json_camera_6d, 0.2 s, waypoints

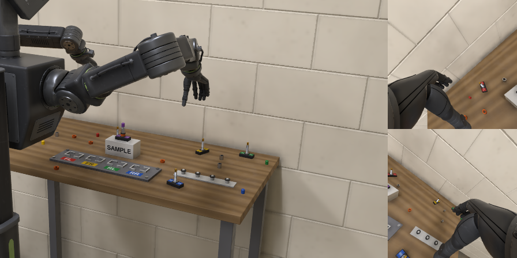R -9 -94 1610, -11 93 34, 44 -26 86, 81, tips 13 -10 103, 18 89 104, 3 90 105, -11 90 102, -24 88 86. L -396 -179 1902, -6 95 31, -37 27 -89, 81, tips 13 10 103, 18 -89 104, 3 -90 105, -11 -90 102, -24 -88 86. Base. Camera 1567, 5 -95 -31
{"right": {"position": [-0.009, -0.094, 1.610], "rotation": [-0.894, -0.242, 0.378, 0.436, -0.263, 0.861], "gripper": 0.081, "thumb": [0.013, -0.010, 0.103], "index": [0.018, 0.089, 0.104], "middle": [0.003, 0.090, 0.105], "ring": [-0.011, 0.090, 0.102], "little": [-0.024, 0.088, 0.086]}, "left": {"position": [-0.396, -0.179, 1.902], "rotation": [0.929, 0.164, -0.332, -0.366, 0.272, -0.890], "gripper": 0.081, "thumb": [0.013, 0.010, 0.103], "index": [0.018, -0.089, 0.104], "middle": [0.003, -0.090, 0.105], "ring": [-0.011, -0.090, 0.102], "little": [-0.024, -0.088, 0.086]}, "base": [0.000, 0.000, 0.000]}

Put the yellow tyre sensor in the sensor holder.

{"right": {"position": [0.058, -0.043, 1.627], "rotation": [-0.538, -0.615, 0.577, 0.757, -0.050, 0.652], "gripper": 0.081, "thumb": [0.013, -0.010, 0.103], "index": [0.018, 0.089, 0.104], "middle": [0.003, 0.090, 0.105], "ring": [-0.011, 0.090, 0.102], "little": [-0.024, 0.088, 0.086]}, "left": {"position": [-0.394, -0.180, 1.902], "rotation": [0.929, 0.165, -0.332, -0.366, 0.272, -0.890], "gripper": 0.081, "thumb": [0.013, 0.010, 0.103], "index": [0.018, -0.089, 0.104], "middle": [0.003, -0.090, 0.105], "ring": [-0.011, -0.090, 0.102], "little": [-0.024, -0.088, 0.086]}, "base": [0.000, 0.000, 0.000]}
